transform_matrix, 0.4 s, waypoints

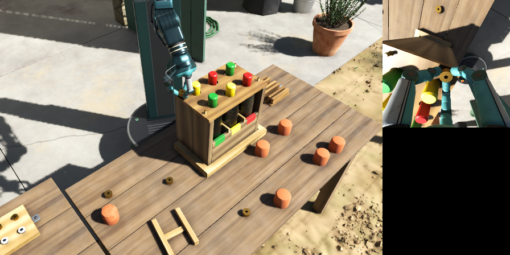R 612 -13 293, 0 0 -100, -94 -35 0, 22, tips 0 -20 151, 16 9 151, -17 10 151. Base. Camera 1495 -174 1037, -68 15 -72, 22 98 0
matrix: 0.352 -0.936 -0.003 0.612 -0.936 -0.352 0.004 -0.013 -0.005 0.001 -1.000 0.293; gripper: 0.022; thumb: 0.000 -0.020 0.151; index: 0.016 0.009 0.151; middle: -0.017 0.010 0.151
base: 0.000 0.000 0.000

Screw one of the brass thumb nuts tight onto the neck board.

matrix: 0.653 -0.757 0.002 0.612 -0.757 -0.653 0.006 -0.013 -0.004 -0.005 -1.000 0.293; gripper: 0.024; thumb: 0.000 -0.021 0.151; index: 0.017 0.009 0.151; middle: -0.018 0.010 0.151
